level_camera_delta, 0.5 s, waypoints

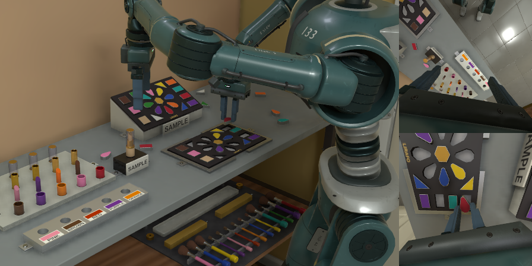R 117 785 1829, -1 100 0, -90 -1 45, 23. L -113 547 1388, 0 100 0, -6 0 -100, 110. Base. Camera 1672, 1 42 91, 100 -3 0

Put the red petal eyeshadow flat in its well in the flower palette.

R506501398499541500497 B500500500
